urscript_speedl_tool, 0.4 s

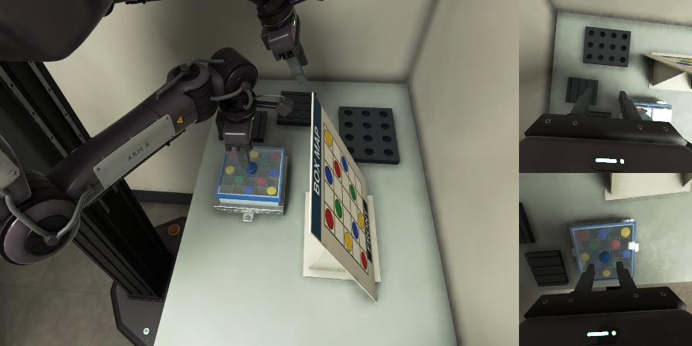R -58 586 484, 3 100 0, -11 0 -99, 40. L 66 501 648, 38 92 -4, -11 0 -99, 50. Base. Camera 708, -4 80 59, 100 5 0

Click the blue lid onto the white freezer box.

speedl(in_tool([-0.063, 0.001, -0.097, -0.01, 0.28, 0.00]), a=5) # right
rq_move(163) # right
speedl(in_tool([0.000, 0.001, -0.001, 0.00, 0.00, 0.00]), a=5) # left
rq_move(138) # left
set_base([0.000, 0.000, 0.000])
